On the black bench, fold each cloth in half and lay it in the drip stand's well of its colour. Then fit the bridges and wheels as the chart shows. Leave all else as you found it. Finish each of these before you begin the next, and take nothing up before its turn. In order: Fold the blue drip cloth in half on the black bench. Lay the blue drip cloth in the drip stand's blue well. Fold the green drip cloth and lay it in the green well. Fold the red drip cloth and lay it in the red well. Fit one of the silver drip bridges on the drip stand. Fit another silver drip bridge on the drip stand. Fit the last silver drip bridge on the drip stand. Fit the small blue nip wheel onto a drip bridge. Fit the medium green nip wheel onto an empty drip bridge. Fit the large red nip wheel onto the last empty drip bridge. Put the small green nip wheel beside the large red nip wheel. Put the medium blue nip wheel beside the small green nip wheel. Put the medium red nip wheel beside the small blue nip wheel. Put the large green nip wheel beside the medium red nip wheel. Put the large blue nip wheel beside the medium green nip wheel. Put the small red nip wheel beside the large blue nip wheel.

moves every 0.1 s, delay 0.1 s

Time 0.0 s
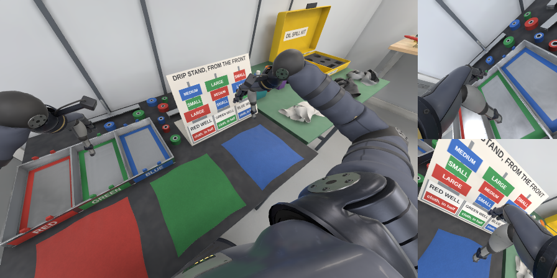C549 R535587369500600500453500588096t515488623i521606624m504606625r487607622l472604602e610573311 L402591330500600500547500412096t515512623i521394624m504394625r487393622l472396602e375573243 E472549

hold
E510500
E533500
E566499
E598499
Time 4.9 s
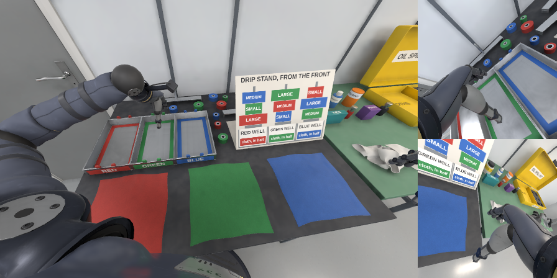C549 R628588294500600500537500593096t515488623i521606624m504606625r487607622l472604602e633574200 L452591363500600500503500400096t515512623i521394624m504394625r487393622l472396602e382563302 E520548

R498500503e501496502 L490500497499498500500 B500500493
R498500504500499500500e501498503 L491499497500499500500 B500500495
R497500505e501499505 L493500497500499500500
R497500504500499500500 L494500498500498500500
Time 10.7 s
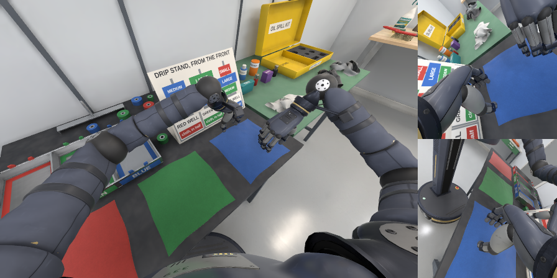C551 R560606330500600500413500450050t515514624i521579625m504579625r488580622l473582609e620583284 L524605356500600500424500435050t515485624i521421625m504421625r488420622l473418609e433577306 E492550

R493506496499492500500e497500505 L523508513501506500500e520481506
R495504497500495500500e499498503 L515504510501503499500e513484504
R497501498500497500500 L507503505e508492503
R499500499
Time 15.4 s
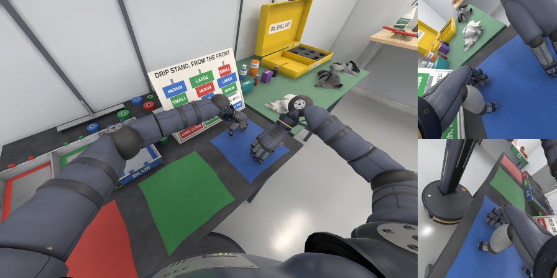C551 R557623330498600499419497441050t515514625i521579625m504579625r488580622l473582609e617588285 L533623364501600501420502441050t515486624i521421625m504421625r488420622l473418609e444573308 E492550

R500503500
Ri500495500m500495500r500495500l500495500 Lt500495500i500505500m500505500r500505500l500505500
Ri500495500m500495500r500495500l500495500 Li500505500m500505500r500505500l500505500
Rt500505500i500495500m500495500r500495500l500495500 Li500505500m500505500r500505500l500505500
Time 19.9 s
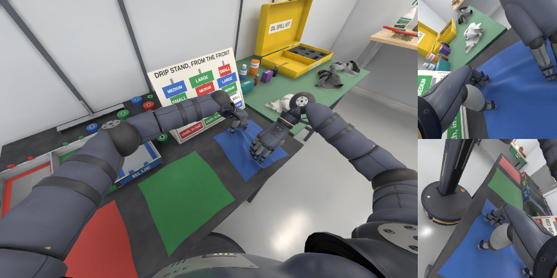C551 R556620330498600498419497442084t513497625i523596627m502596629r486597625l470595607e618587285 L533620364501600501419502441085t514502626i523402627m502401627r485402624l469404607e444570309 E492550

R498500500500501500500t501493498r501507497l502507496 L502500500500501500500r502494498l502493496
R498500500500502500500t500497499i499506498 L502499500500502501500i499498499
R498500499t501500500i499502499m500501499
R498500499500501500500i499500500r500501500 L501500501500501500500t501500500i499500500
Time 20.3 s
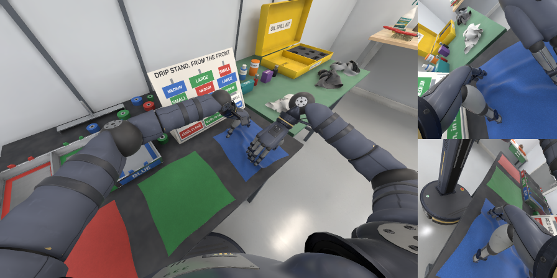C551 R555620330498600499417498444096t515487623i522606624m504607625r488606621l472604602e618587285 L534620365500600501418501443096t515513623i521395624m504394626r488393622l472398603e446570309 E492550

R498500499500501500500 L501500501
L502500500499501500500
R499499500500501499500
R498499500 L501500501500501500500
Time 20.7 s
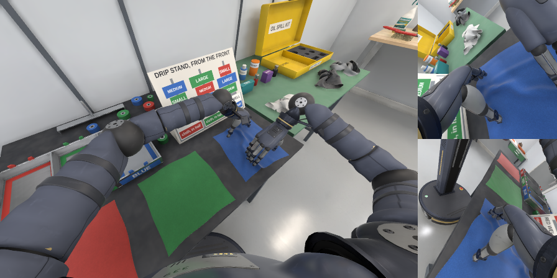C551 R555620330499600499417498444096t515488623i521606624m504606625r488607622l472604602e618587285 L535620365501600500417501444096t515513623i521394624m504394626r488393622l472397603e447570309 E492550

R498500499501501500500 L501500501500502500500
R498500499 L501500500
R499500499500501500500 L501500500500501500500
R499500500500502500500 L501500500
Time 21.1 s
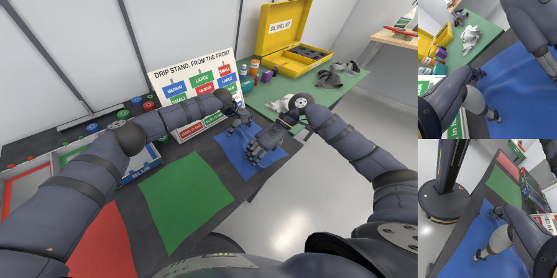C551 R554620330499600500416499446096t515488623i521606624m504606625r488607622l472604602e618587284 L535620365500600500416500446096t515513623i521394624m504394626r488393622l472397603e448570309 E492550

R499500500 L501500500500501501500
R499500500500501499500
R499500500500501499500 L501499501500501500500
L500500501500502500500
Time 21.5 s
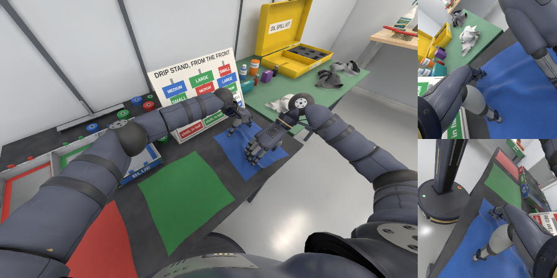C551 R554620330500600500415500448096t515488623i521606624m504606625r488607622l472604602e618587284 L535620365500600500415500447096t515513623i521394624m504394626r488393622l472397603e449570309 E492550

R499500499500501500500 L500500500
L500500500500501500500
R500499500501501500500 L501499500500501500500
R500499500501502500500
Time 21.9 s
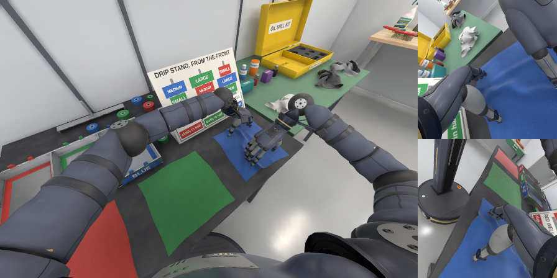C551 R554620329500600500414500449096t515488623i521606624m504606625r488607622l472604602e618587284 L536620365500600500414500449096t515513623i521394624m504394626r488393622l472397603e450570309 E492550

R499500500 L500500500500501500500
hold
R500501500500500499500 L500501499
R500502500 L500502499
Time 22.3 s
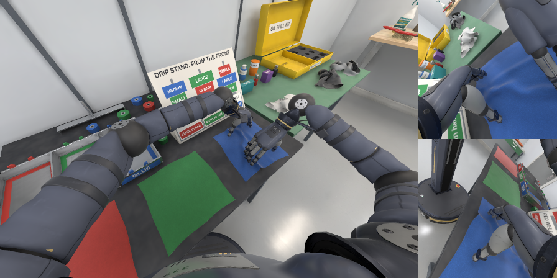C551 R553620330500600500413500450096t515488623i521606624m504606625r488607622l472604602e618587284 L536620365500600500414500450096t515513623i521394624m504394626r488393622l472397603e450570308 E492550

R500503499500500500500 L500503500
R500503499 L499504500
R500503500 L500503500
L500502500
